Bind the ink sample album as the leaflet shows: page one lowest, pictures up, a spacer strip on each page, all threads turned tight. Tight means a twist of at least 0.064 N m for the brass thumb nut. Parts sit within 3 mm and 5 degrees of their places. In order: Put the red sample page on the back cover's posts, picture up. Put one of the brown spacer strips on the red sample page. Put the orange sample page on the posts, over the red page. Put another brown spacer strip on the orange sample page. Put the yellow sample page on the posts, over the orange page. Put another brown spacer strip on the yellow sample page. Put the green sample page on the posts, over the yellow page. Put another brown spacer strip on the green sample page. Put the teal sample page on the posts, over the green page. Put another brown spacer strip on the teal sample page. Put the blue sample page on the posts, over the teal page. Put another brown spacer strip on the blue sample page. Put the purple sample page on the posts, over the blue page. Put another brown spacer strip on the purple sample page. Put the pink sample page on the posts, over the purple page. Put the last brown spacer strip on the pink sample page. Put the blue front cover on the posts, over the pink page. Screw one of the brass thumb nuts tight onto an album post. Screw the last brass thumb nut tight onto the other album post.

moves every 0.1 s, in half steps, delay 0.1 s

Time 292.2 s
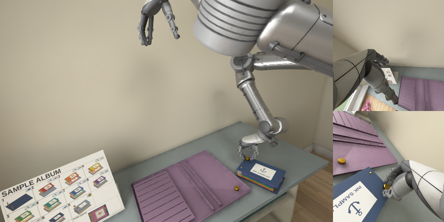C523 R581658424497600502416496554018t516533635i525568635m507567636r489543571e592542461 L498497405500600500587500451103t509510633i525388635m506387635r489387631e529494317

R501498502500506500500t501512496i499496498m499495497r500500497
R499498504500508500500t501513495
R498498509500514500500t501513496i499495499m499494498r500500497
R498498513500520500500t501512497i499494499r500500497
R497498518500526500500t500512497r500500497
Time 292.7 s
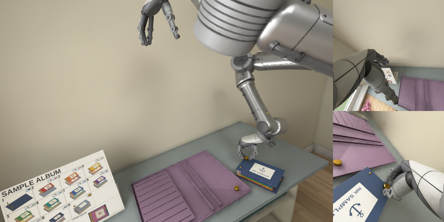C523 R580658425497600502421496562014t516536634i525567635m506566635r489544568e593543462 L498497405500600500587500451103t509510633i525388635m506387635r489387631e529494317

R495498518500528500500t500512496r500500497
R495498518500526500500t500513496r500501497
R494498516500522500500t500513496r500501497
R497498511500518500500t500513496r500501497
R500498508502512499500t500513496r500501498
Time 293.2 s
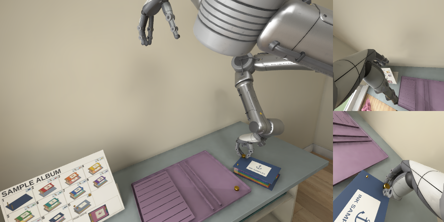C523 R578658430498600503436497577014t516535634i525566635m506565635r489544563e595544464 L498497405500600500587500451103t509510633i525388635m506387635r489387631e529494317

R501498504502506499500t500513496
Rt500513496r500502499
Rt500513496
Rt500513496
Rt500513496
R501498498500504500500t499513496
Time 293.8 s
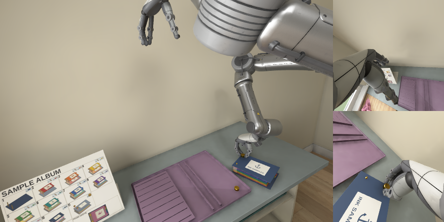C523 R578658431498600503441496580014t516535634i525566635m506565635r489547560e595544464 L498497405500600500587500451103t509510633i525388635m506387635r489387631e529494317

R501498498500520500500t499513496
R501498498501542502500t499512496
R501498498501566502500t499513496i499494498m501494497
R499498498500582500500t499515495i499493497m500493497
R499498498500588500500t499517494i499492497m500492496
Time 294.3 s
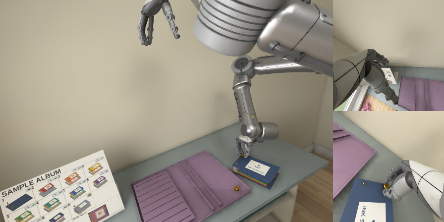C523 R578658431499600504474496596014t516535634i525566635m507565635r489547560e595549464 L498497405500600500587500451103t509510633i525388635m506387635r489387631e529494317

R499498498500590500500t500518494i499492497
R500498500500590500500t499518494i499491497m500491496
R500498500500590500500t499518494
R500498500500588500500t499518494
R501498502500588500500t499518494
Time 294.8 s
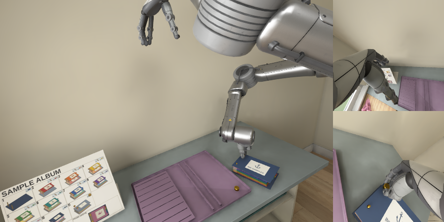C523 R578658431503600504561496579013t516536634i526566635m507565635r489547560e598562465 L498497405500600500587500451103t509510633i525388635m506387635r489387631e529494317

R501498502501590502500t499518494
R501498502501590502500t499518494e531526520
R501498502499588502500t499518494
R501498502499588502500t499518494
R503498503498590501500t499518494
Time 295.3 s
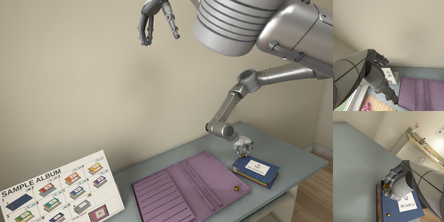C523 R577658431504600501598496517013t516536634i526565635m507565635r489547560e605569469 L498497405500600500587500451103t509510633i525388635m506387635r489387631e529494317

R503498503500590500500t499518494
R504498501501590502500t499518494
R504496501501590502500t499518494
R504496501499588502500t499518494
R504498499499586502500t499518494
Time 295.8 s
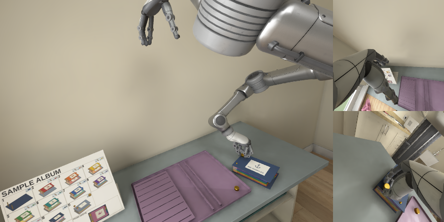C523 R578658432504600499578496438013t516536634i526566635m507565635r489547560e620575478 L498497405500600500587500451103t509510633i525388635m506387635r489387631e529494317

R504498499501586502500t499518494
R504498499501584502500t499518494
R504498499499580504500t499518494
R503496497499578504500t499518494
R503496497501574502500t499518494
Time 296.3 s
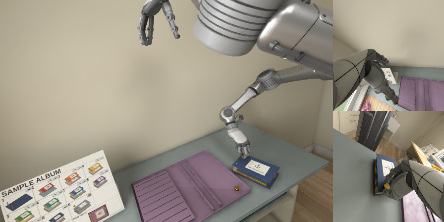C523 R578658432501600497513497401013t516536634i526565635m507565635r489547560e641577487 L498497405500600500587500451103t509510633i525388635m506387635r489387631e529494317

R503498497501570502500t499518494
R503498495499564502500t499518494
R503496495499558504500t499518494
R503496495501550504500t499518494
R503498495501542502500t499518494e515476508
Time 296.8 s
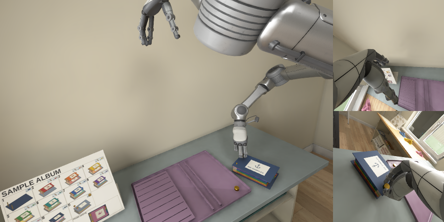C523 R578658432499600497454497411013t516536634i526565635m507565635r489547560e656575491 L498497405500600500587500451103t509510633i525388635m506387635r489387631e529494317

R503498495501532502500t499518494
R503498495501524502500t499518494
Rt499518494
R503496495500504500500t499518494m499492497
Rt499515495i498493498m500493497
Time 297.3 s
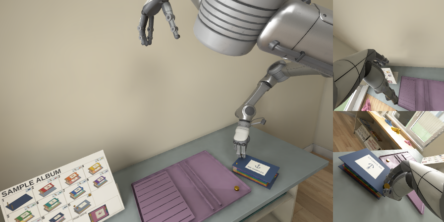C523 R578658432498600497435496424013t516535634i526565635m507565635r489547560e658569493 L498497405500600500587500451103t509510633i525388635m506387635r489387631e529494317

Rt498512496i498495498m500495498
Rt498512496
Rt498513496
Rt498513496
R501496496t498513496i499494499
Rt498513496
Rt498513496
Rt498513496
Rt498513496
R501498496500498500500t499507498i499497499m500497499
R498496494502496499500t500500499i500499500m500499500
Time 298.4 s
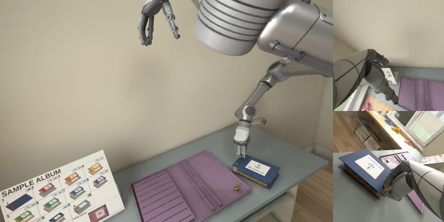C523 R578658431498600497435496424014t516535634i525566635m507565635r489547560e658569493 L498497405500600500587500451103t509510633i525388635m506387635r489387631e529494317

R498496494502490501500t500499500i500501500m500501500
R501496496501484502500
R501496498500474500500t500501500i500502500m500502500
R501496498500464500500t500500499i500502500
R501498496499454498500t500497500i500504500m500504500
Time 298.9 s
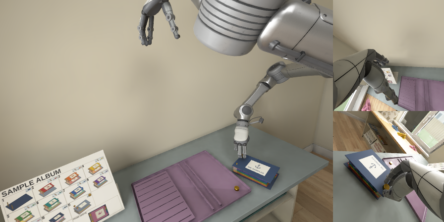C523 R578657431498600498449497414019t516532634i526568635m507567635r489547560e658571492 L498497405500600500587500451103t509510633i525388635m506387635r489387631e529494317

R499500498499448498500t499496500
R498498499502440499500t500498500
R499498498502434499500i500501500m500502500r500498505
R499498496502430499500i500501500r500497507
R499498498501426498500r500497507
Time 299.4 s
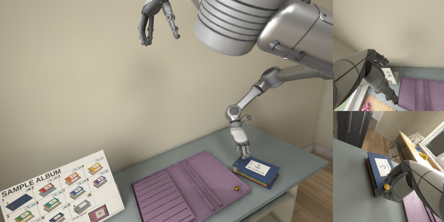C523 R578658431499600497500497400025t515530634i525571635m507572635r489545563e648576489 L498497405500600500587500451103t509510633i525388635m506387635r489387631e529494317

R499498498501422498500t500499501r500499505
R499498498501418498500r500500504
R499498498502414499500
R499498496504412499500
R499498496504412499500
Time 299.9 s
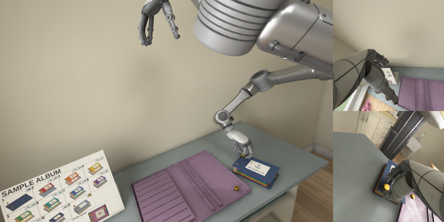C523 R578658431501600496568497426027t515529634i525572635m507572635r489544571e629576483 L498497405500600500587500451103t509510633i525388635m506387635r489387631e529494317

R499498498504412499500
R501498498504410499500
R501498498504410499500
R501498498504410499500
R501498498504410499500
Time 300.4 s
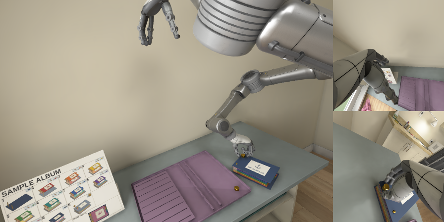C523 R578658431503600499600497499027t515529634i525572635m507572635r489544571e611572474 L498497405500600500587500451103t509510633i525388635m506387635r489387631e529494317

R501498498504410499500
R501498498502410499500
R501498498502410499500
R502498499502410501500
R501498498502410501500
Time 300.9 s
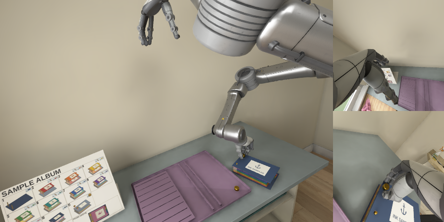C523 R578658430503600502568497573027t515529634i525572635m507572635r489544571e600564467 L498497405500600500587500451103t509510633i525388635m506387635r489387631e529494317

R501498498502412499500
R502498499502412499500
R504498499500412500500e485456490
R504496499500412500500
R504496499500412500500
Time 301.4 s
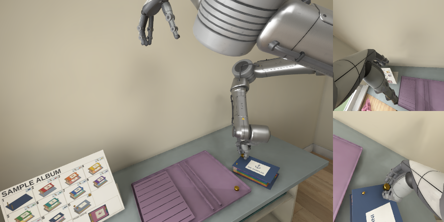C523 R578658430500600504484496599027t515529634i525572635m507572635r489544571e595551463 L498497405500600500587500451103t509510633i525388635m506387635r489387631e529494317

R504498499501414502500
R504498499501416502500
R502498499500426500500
R501498502500442500500
R502498499500462500500
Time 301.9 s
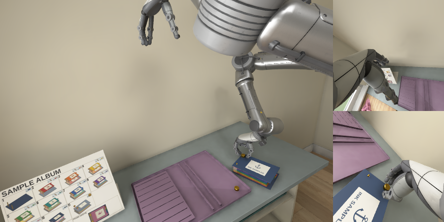C523 R578658430498600503426496567027t515529634i525572635m507572635r489544571e595543464 L498497405500600500587500451103t509510633i525388635m506387635r489387631e529494317

R502498499500482500500
hold
hold
hold
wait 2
R501500502
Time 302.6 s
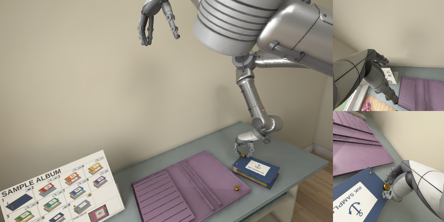C523 R578658431497600503418496557027t515529634i525572635m507572635r489544571e596540465 L498497405500600500587500451103t509510633i525388635m506387635r489387631e529494317

hold
hold
hold
R503498497498504501500t501504500i500497500m500496500
R503498497499506502500t501506500i500495500m500495500
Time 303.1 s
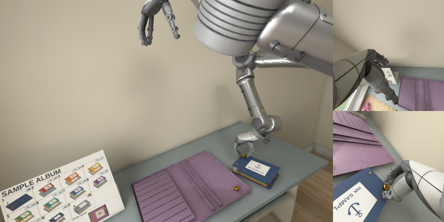C523 R578658431497600503418496558027t515529634i525572635m507572635r489544571e597540466 L498497405500600500587500451103t509510633i525388635m506387635r489387631e529494317

R503498497t501506500m500495500
R503498497500502500500t501505500i500495500m500495500
Rt500504499i500499500m500498499
R501498498500506500500t501511496i499496498m499495497r500500497
R501498498500520500500t502518494i499493497m499492496
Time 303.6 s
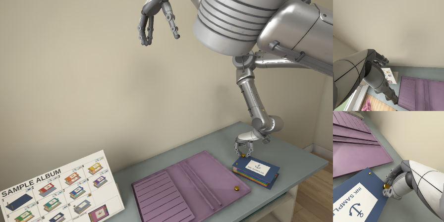C523 R578658431497600502421496561016t516534635i526567636m507567636r489544571e597540466 L498497405500600500587500451103t509510633i525388635m506387635r489387631e529494317

R501498498500538500500t501517494i499492497r500500497e491518492
R501498498500560500500t501517494m500492496r500500497
R501498498500576500500t501518494i498491497m500490496r500500497
R501498498500586500500t501517494r500500497
R499498498500590500500t501517494r500501497
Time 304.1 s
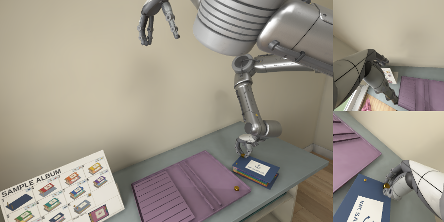C523 R578658431498600503459497591013t516537634i526566635m507566635r489544565e595547465 L498497405500600500587500451103t509510633i525388635m506387635r489387631e529494317

R499498498500590500500t501517494r500501497
R500498500499590498500t501518494r500501497
R500498500499590498500t501518494r500501498e509536504
R500498500500590500500t501518494r500501498
R500498500500590500500t501518494r500501499
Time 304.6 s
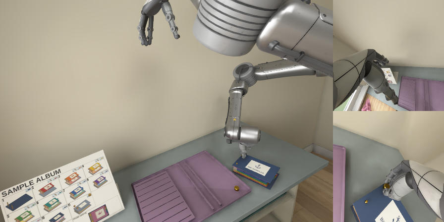C523 R578658431501600503540496591013t516536634i526566635m507566635r489546561e597558465 L498497405500600500587500451103t509510633i525388635m506387635r489387631e529494317

R500498500498590501500t501518494
R501498502498588501500t501518494
R502498501500588500500t501518494
R502498501500590500500t500518494
R502498501499590502500t500518494
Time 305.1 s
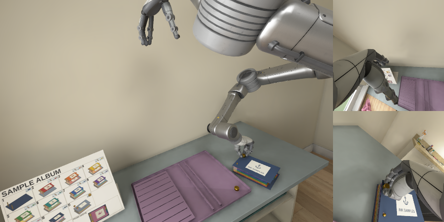C523 R578658431504600501595496531013t516536634i526566635m507566635r489546560e604568469 L498497405500600500587500451103t509510633i525388635m506387635r489387631e529494317

R502498499499588502500t500518494
R502498501500588500500t500518494
R502498501500590500500t500518494
R502498499499588502500t500518494
R502498499499588502500t500518494
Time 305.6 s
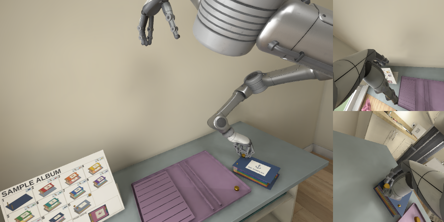C523 R578658431504600499587496451013t516536634i526566635m507566635r489546560e617575477 L498497405500600500587500451103t509510633i525388635m506387635r489387631e529494317

R502496499499588502500t500518494
R504498499499586502500t500518494
R504498499499582502500t500518494
R503496497499580502500t500518494
R503498497499578502500t500518494
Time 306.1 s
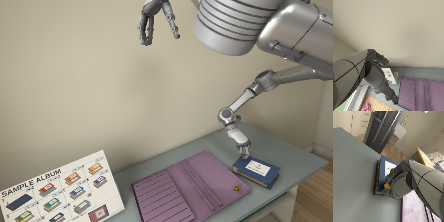C523 R578658431501600497526497404013t516536634i526566635m507566635r489546560e638578485 L498497405500600500587500451103t509510633i525388635m506387635r489387631e529494317

R503498497499574502500t500518494
R503496497501568502500t500518494e556488515
R503498495501562502500t500518494
R503498495499556502500t499518494
R503496495499550502500t499518494
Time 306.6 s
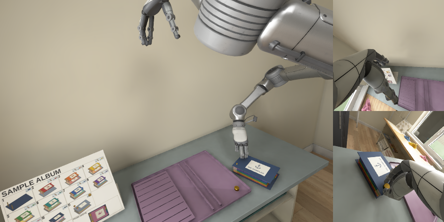C523 R578658431499600497463497407013t516536634i526566635m507566635r489546560e654575490 L498497405500600500587500451103t509510633i525388635m506387635r489387631e529494317

R501498496501544502500t499518494
R501498496501534502500t499518494
R501498496501522502500t499518494
R501498496501512502500t499518494
Rt499518494
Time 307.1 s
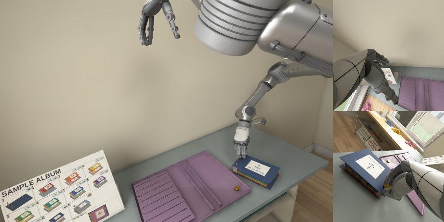C523 R578658431497600497436496424013t516536634i526566635m507566635r489546560e659571492 L498497405500600500587500451103t509510633i525388635m506387635r489387631e529494317

Rt499518494
Rt499518494
Rt499518494
Rt499518494
Rt499518494
R503498495t499518494
Rt499518494
Rt499518494
R501498496t499518494
Rt498518494
Rt498518494m500491497
Rt498518494
R501498496500498500500t499509497i499496499m500496498
R498498494501496498500t500501500i500499500m500500499
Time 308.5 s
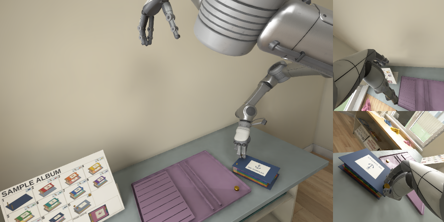C523 R578658431497600497435496424014t516536634i525566635m507566635r489546560e659570492 L498497405500600500587500451103t509510633i525388635m506387635r489387631e529494317

R498498494501490498500t500499500i500501500
R499498496502484499500m500501500
R499498496500474500500i500502500m500501500
R499498496500464500500t500500499m500502500
R499498498500456500500t500497499i500504500m500504500
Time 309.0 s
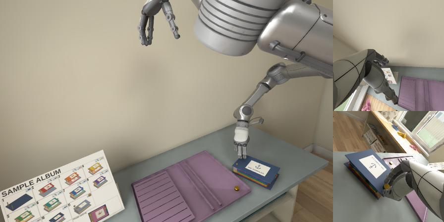C523 R578658430498600497448497415018t516533634i526568635m507568635r489546560e658572492 L498497405500600500587500451103t509510633i525388635m506387635r489387631e529494317

R499498498500450500500i500502500
R499498498500444500500t499497500r500500501
R499498498500438500500i500501500r500498505
R499498498501432498500m500501500r500497507
R499498498501428498500r500498507
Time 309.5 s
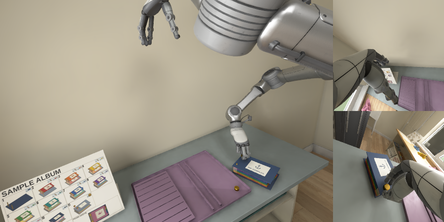C523 R578658430499600496497496400025t515530634i526571635m507571635r489545564e649577489 L498497405500600500587500451103t509510633i525388635m506387635r489387631e529494317

R499498498502424499500r500499505
R499498498502420499500i500501500r500500504
R499498496501418498500
R499498496501416498500
R499498498504414499500
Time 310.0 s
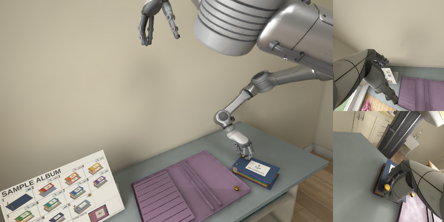C523 R578658430502600496564496423026t515529634i526572635m507572635r489543571e630577483 L498497405500600500587500451103t509510633i525388635m506387635r489387631e529494317

R499498498504412499500
R499498498504412499500
R499498498502412499500
R501498498502410499500
R501498498502410499500
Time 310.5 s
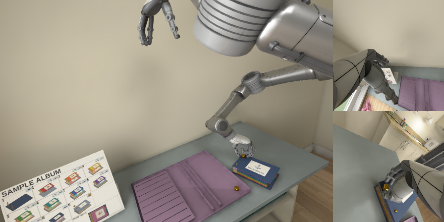C523 R578658430504600498600496493026t515529634i526572635m507572635r489543571e612573474 L498497405500600500587500451103t509510633i525388635m506387635r489387631e529494317

R501498498504412501500
R501498498502412501500e454466471
R501498498502412499500
R502498499502412499500
R502498499502412501500
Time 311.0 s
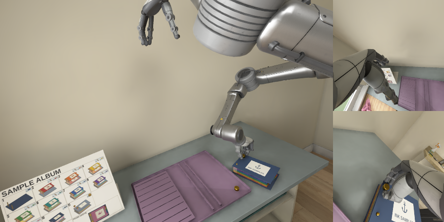C523 R578658430504600502573496568026t515529634i526572635m507572635r489543571e601565467 L498497405500600500587500451103t509510633i525388635m506387635r489387631e529494317

R502498499501412502500
R503498497500412500500
R503498497500412500500
R503498497500412500500t500500501
R504498499500414500500
